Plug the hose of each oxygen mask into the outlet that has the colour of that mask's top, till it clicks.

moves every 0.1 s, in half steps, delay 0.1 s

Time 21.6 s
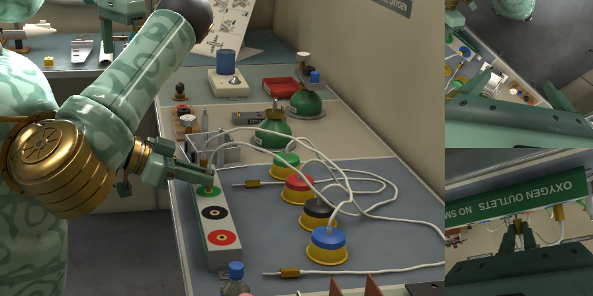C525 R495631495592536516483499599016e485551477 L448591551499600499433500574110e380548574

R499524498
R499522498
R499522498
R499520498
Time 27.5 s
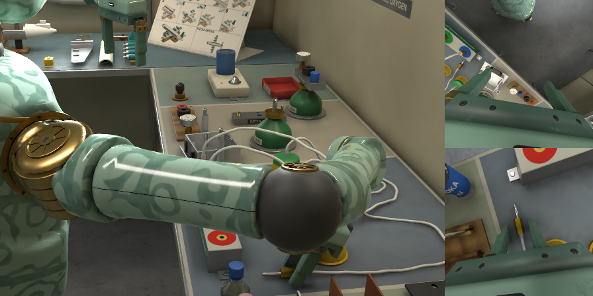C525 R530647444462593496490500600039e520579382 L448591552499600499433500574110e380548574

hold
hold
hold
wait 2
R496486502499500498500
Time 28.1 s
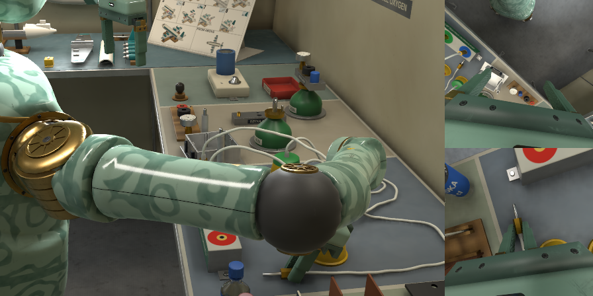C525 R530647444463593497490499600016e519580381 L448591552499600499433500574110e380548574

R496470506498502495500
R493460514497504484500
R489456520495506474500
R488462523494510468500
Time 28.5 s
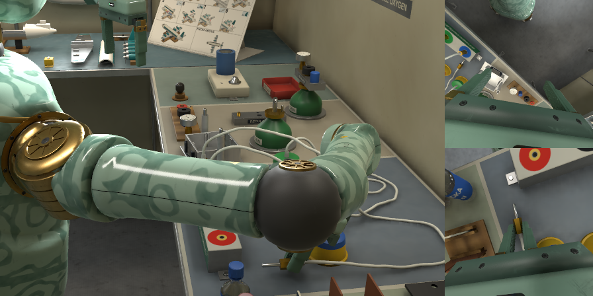C525 R529641447471596496493502600016e519577381 L448591552499600499433500574110e380548574

R491468524493510466500
R491472524493508466500
R489474525494508468500
R487476524494510468500
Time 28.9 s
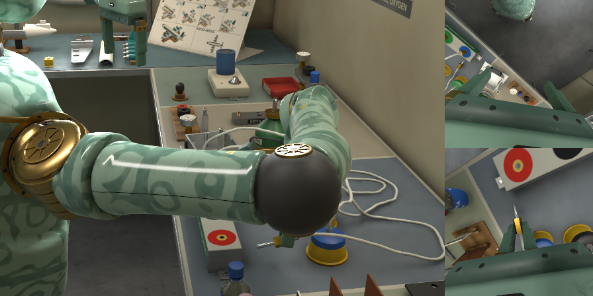C525 R527634452497600492501508600016e520573384 L448591552499600499433500574110e380548574

R485476525493510466500
R483478525493508466500
R482480524494508468500
R481480522494510468500
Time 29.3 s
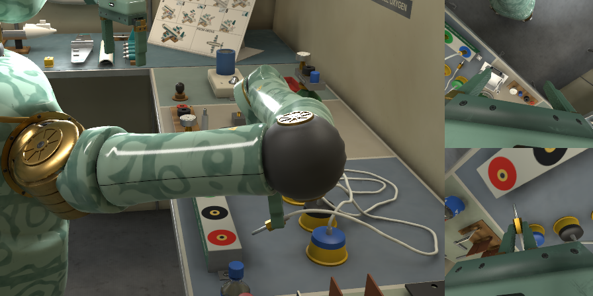C525 R523629457522597487511511599016e522566394 L448591552499600499433500574110e380548574

R480482523493510466500
R478484523493510466500
R475484522493508466500
R474484521494508468500
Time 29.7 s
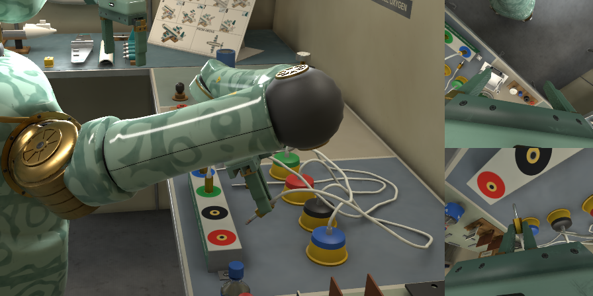C525 R518625462545587480521511597016e522557412 L448591552499600499433500574110e380548574

R473486519494510468500
R471488518493510466500
R472488520493508466500
R471490518493508466500
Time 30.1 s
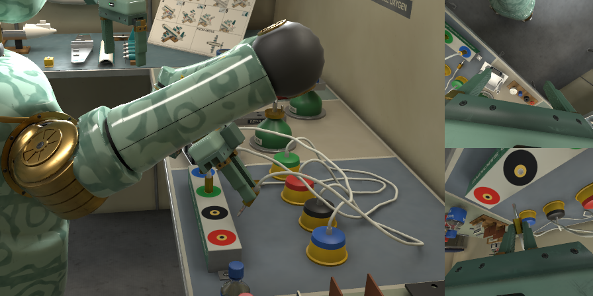C525 R512623467565571473531508595016e516550434 L448591552499600499433500574110e380548574

R469490519493510466500
R468490517493510466500
R469492519494508468500e434488596
R465496520494508472500e426488589
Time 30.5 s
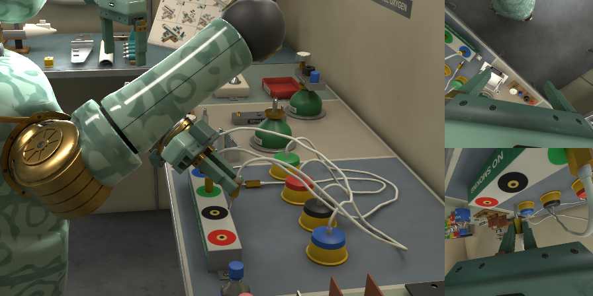C525 R505621471579550465539503592016e504547457 L448591552499600499433500574110e380548574

R462498522494508477500e430498578
R468504517496504486500e453508552
R481510511
R493508503
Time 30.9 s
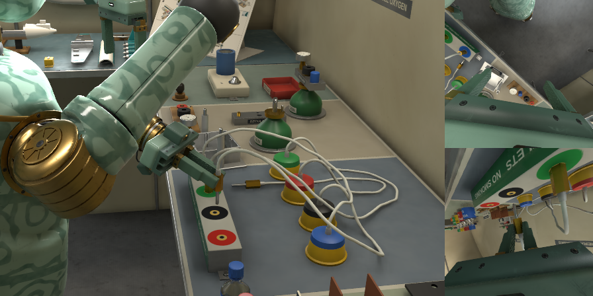C525 R498621475584537460543500590016e493548469 L448591552499600499433500574110e380549574

R497502499502500499500
hold
hold
hold
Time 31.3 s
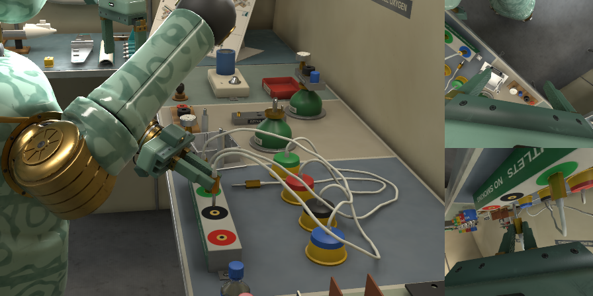C525 R497622475584537460543500590016e493548469 L448591552499600499433500574110e380548574

hold
R501506497
R505514496
R505516496
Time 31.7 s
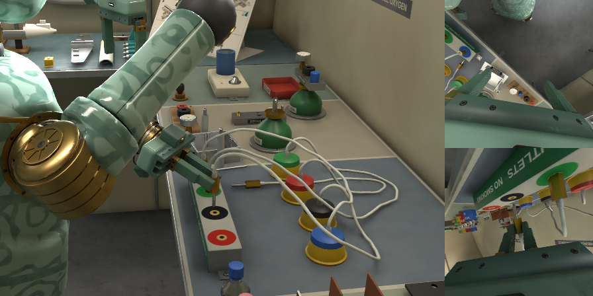C525 R498623475584538460543500590016e494550470 L448591552499600499433500574110e380548574

R502516499
R498518501
R497518499
R499518498
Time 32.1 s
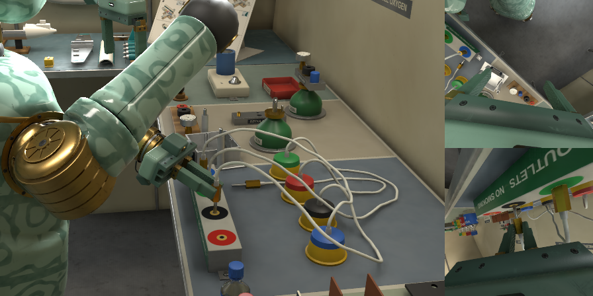C525 R498627475584537460543500590016e494553472 L448591552499600499433500574110e380548574

R498518501501500502500
R498520501500500504500
R498520501
R497520499502500505500
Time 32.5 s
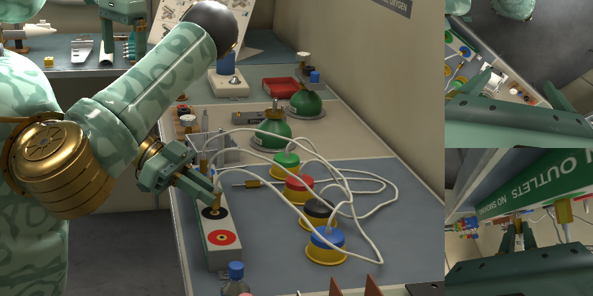C525 R498630475584537460543500590016e494556473 L448591552499600499433500574110e380548574

R498522501
R498522501
R498522501
R498518501
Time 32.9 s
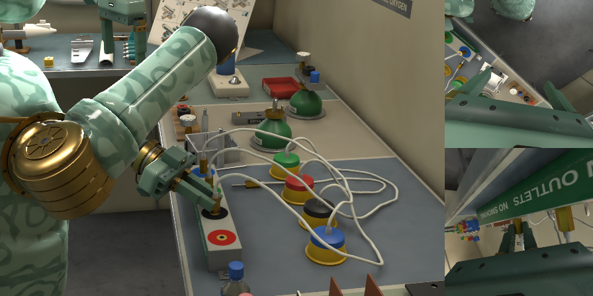C525 R498633475584537460544499590016e494558474 L448591552499600499433500574110e380548574

R500520500
hold
hold
hold
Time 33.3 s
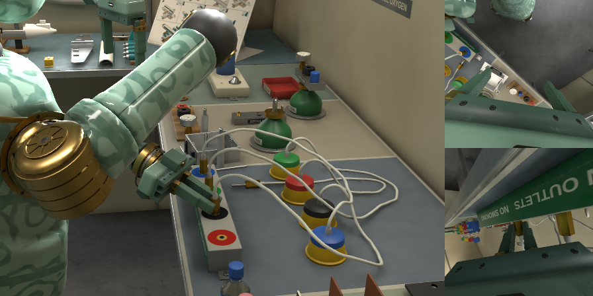C525 R498634475584537460544499590016e494559475 L448591552499600499433500574110e380549574

R502508499
R502502499500498504500
R502498499499500503500
R502496499500500500500
hold
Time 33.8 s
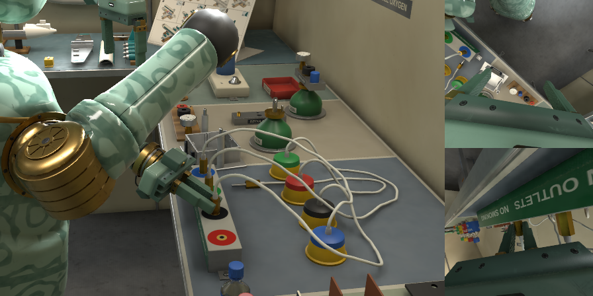C525 R498634475583538460543500590016e494558474 L448591552499600499433500574110e380549574

hold
R501498497499500498523
hold
R502498499
R500494500
